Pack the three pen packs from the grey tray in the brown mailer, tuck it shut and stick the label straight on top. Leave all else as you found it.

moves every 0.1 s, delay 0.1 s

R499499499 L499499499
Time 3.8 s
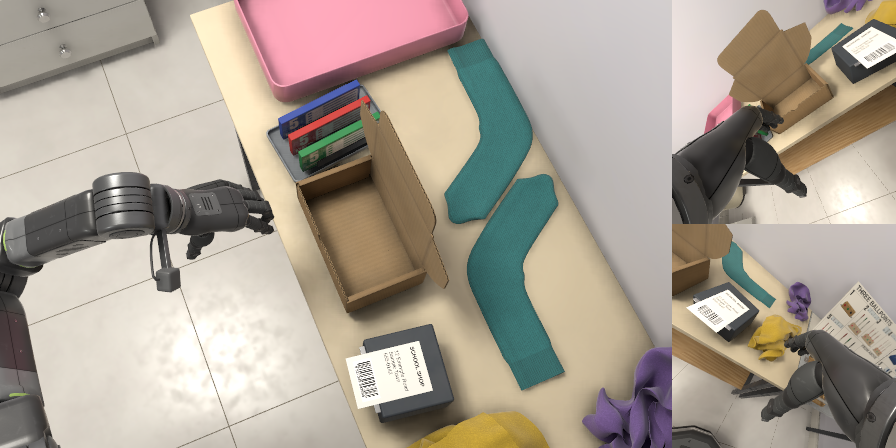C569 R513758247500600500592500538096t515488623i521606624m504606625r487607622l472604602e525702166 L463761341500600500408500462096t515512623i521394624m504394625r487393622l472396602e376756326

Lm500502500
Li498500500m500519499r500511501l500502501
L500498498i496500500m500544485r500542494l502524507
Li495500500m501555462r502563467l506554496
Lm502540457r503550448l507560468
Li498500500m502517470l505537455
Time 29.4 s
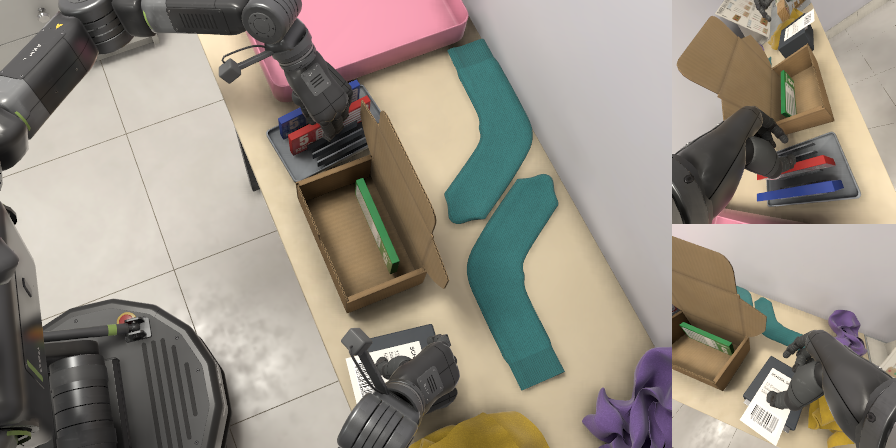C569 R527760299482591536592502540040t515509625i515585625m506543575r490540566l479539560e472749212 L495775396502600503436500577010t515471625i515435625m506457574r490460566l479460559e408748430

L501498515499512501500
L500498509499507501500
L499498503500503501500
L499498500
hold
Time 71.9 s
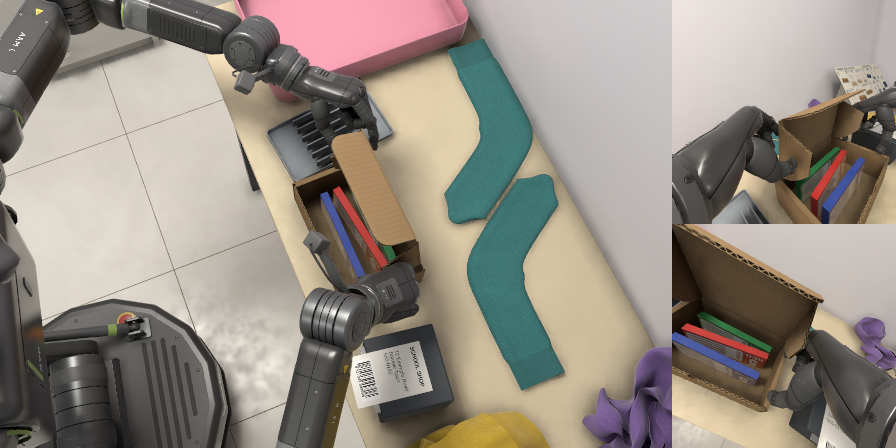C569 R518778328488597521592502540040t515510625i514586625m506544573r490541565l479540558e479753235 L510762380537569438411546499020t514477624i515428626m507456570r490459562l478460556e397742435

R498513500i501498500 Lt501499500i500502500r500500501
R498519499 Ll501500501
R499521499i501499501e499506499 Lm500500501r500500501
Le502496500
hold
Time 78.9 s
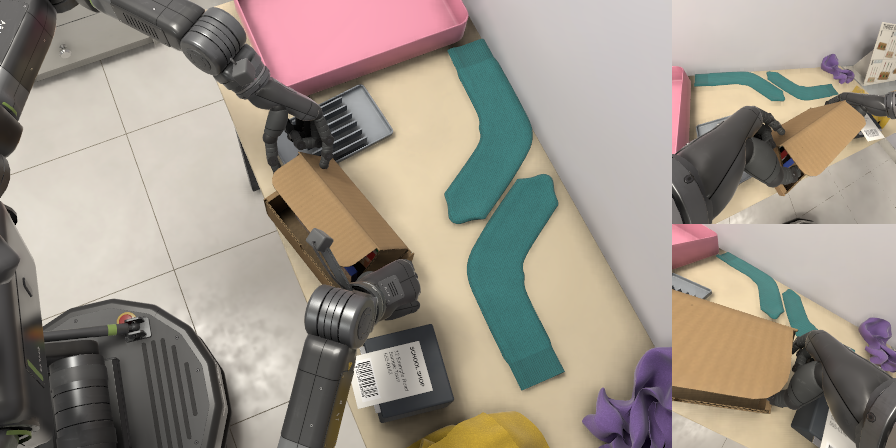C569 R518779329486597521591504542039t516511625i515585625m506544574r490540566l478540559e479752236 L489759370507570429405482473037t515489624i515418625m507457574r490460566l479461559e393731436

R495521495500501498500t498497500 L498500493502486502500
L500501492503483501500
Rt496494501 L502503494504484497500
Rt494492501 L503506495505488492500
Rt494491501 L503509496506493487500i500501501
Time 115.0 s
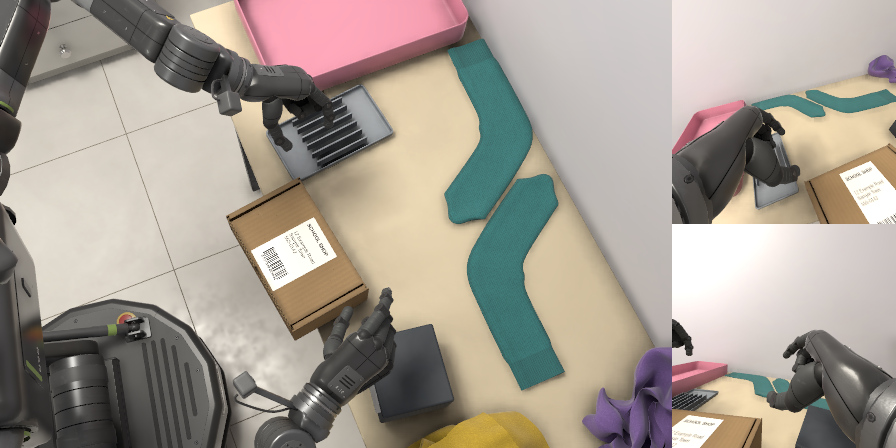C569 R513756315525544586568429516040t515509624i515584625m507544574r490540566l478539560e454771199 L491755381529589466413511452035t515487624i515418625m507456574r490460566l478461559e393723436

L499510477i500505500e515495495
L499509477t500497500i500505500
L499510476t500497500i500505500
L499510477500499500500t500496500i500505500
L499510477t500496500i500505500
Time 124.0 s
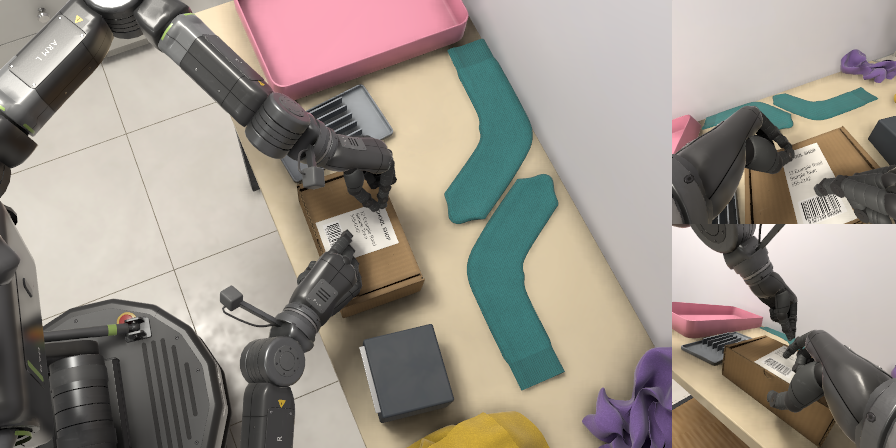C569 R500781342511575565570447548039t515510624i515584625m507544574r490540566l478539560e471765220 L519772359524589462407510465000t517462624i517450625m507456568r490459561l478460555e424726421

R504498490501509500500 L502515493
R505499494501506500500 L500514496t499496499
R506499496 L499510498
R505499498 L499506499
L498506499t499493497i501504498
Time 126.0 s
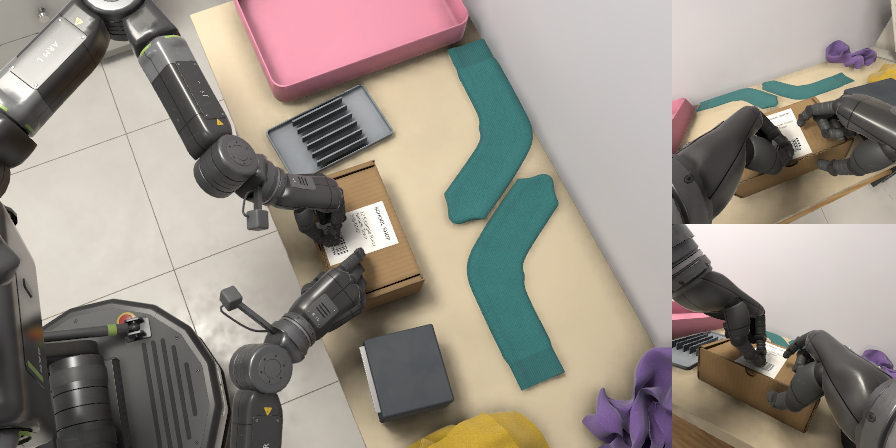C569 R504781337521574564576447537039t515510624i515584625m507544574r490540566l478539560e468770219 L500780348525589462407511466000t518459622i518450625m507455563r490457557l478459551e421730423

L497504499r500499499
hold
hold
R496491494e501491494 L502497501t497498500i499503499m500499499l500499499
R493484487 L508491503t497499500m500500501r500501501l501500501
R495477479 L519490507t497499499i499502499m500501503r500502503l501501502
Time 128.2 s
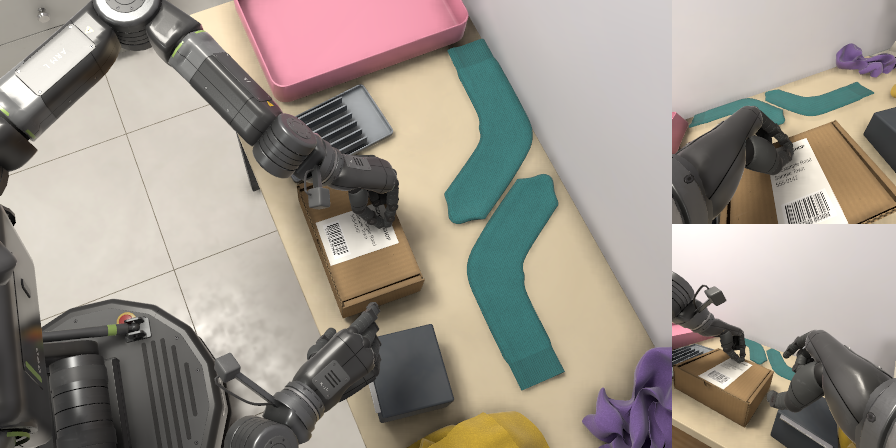C569 R507756309521574564576447537039t515510624i515584625m507544574r490540566l478539560e459747193 L521779356524589462407510466000t517459622i519449625m507455564r490457557l478458552e427729418

R499499501 Li500508497
Lt499492498i500509496
R499499501 Lt498508502i498497501m499501511r500503510l501503509
Lt498505503i498498501
hold
Lt498503502m500500503
L498498501t497510502i498488500
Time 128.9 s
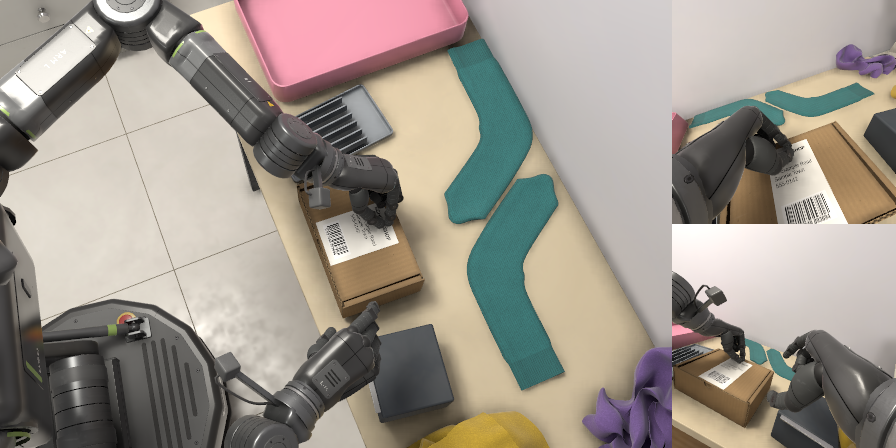C569 R507756309521574564576447537039t515510624i515584625m507544574r490540566l478539560e460747193 L521779356524589462407511466000t517460623i517447626m506456573r490460565l479461560e427729418

L498486502t497518502i498485500
L493474508t497525501i498479499
L484467518t499521499i499482499
L475467529t501515499i500483499e469483521
L471469535
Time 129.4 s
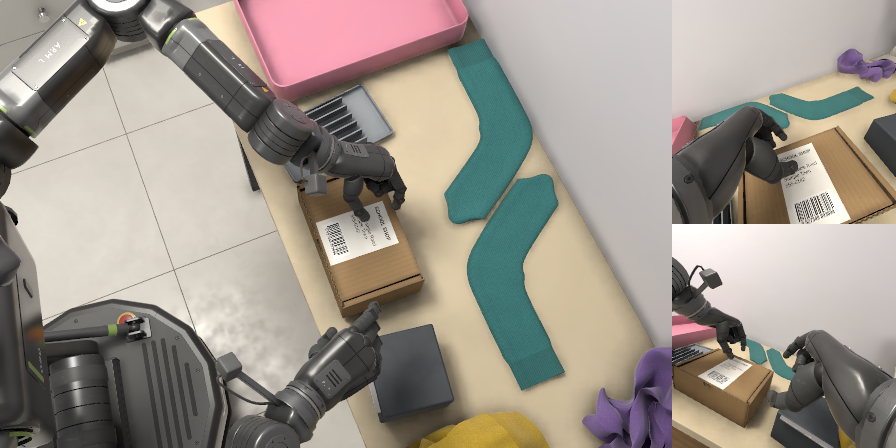C569 R508756309521574564576447537039t515510624i515584625m507544574r490540566l478539560e460747193 L518771359524589462407510466027t514483624i515426626m506456575r490460566l479461560e423725421

L469471538t501503500
L468472539
L471474535
L477479527
L486487516
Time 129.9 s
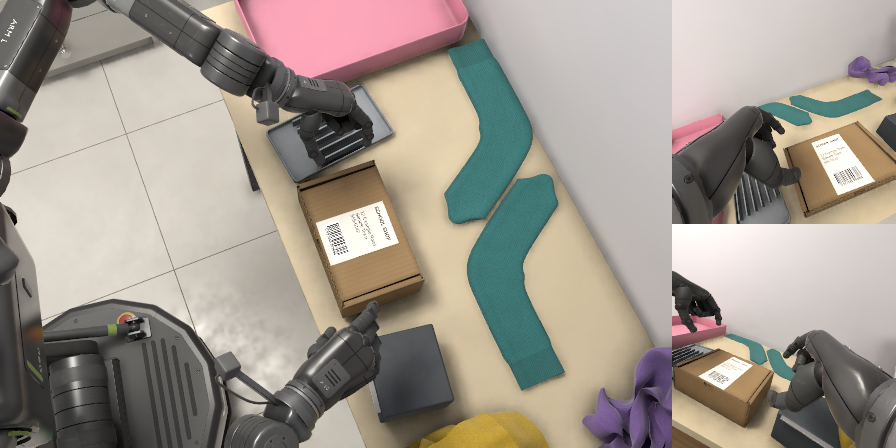C569 R507756309521574564576447537039t515510624i515584625m507544574r490540566l478539560e460747193 L504758376524589462407511465040t515491624i515416625m506456575r490460566l479461560e403721432

L493494507
L498498501
hold
hold
hold
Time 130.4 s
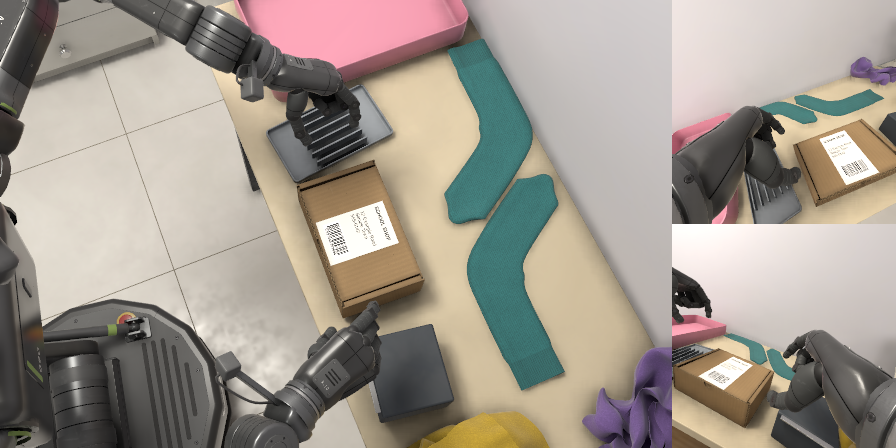C569 R507756309521574564576447537039t515510624i515584625m507544574r490540566l478539560e460747193 L499753382524589462407510466040t515491624i515416625m506456575r490460566l479461560e398721434

hold
hold
hold
hold
hold
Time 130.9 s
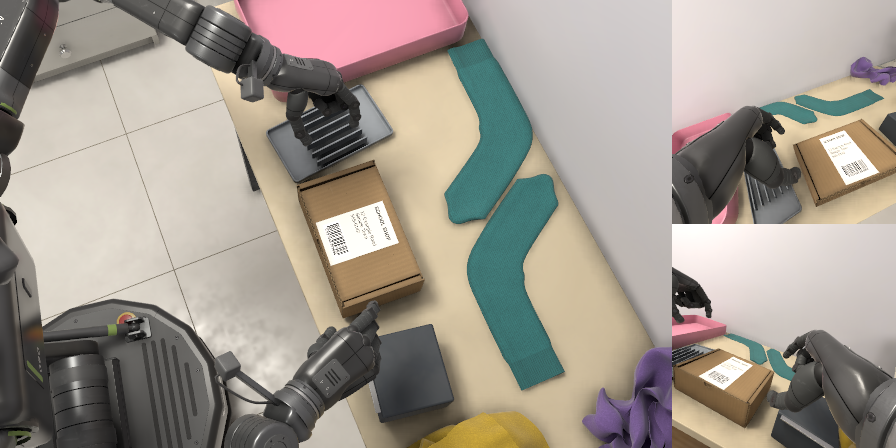C569 R507756309521574564576447537039t515510624i515584625m507544574r490540566l478539560e460747193 L500753382524589462407510466040t515491624i515416625m506456575r490460566l479461560e398721434

done
